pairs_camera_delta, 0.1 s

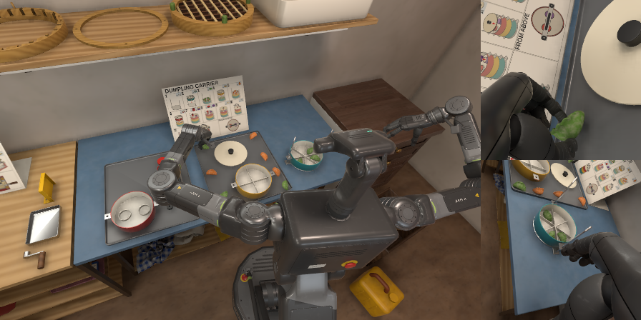R 668 -81 1024, -5 62 78, -97 -23 12, 96, tips 15 -12 123, 21 106 124, 4 106 125, -13 107 122, -28 104 102. L -190 -76 1252, -23 53 82, -49 66 -56, 13, tips 15 -26 124, 15 -64 125, 6 -44 71, -10 -40 63, -21 -39 57. Base. Camera 985, 5 -62 -78

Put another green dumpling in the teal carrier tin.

R: position x=+0 y=+0 z=+0 rotation rx=+0.1 ry=+0.0 rz=+0.0 thumb thumb_x=+0 thumb_y=+0 thumb_z=+0 ring ring_x=+0 ring_y=+0 ring_z=+0 little little_x=+0 little_y=+0 little_z=+0 | L: position x=+50 y=-21 z=-29 rotation rx=-0.5 ry=-1.3 rz=-0.9 grip=-13 thumb thumb_x=+0 thumb_y=-2 thumb_z=+0 index index_x=+0 index_y=+3 index_z=-1 middle middle_x=+0 middle_y=+0 middle_z=+0 ring ring_x=+0 ring_y=+0 ring_z=+0 little little_x=+1 little_y=+0 little_z=+0 | base forward=+0 left=+0 turn_left=+0.0
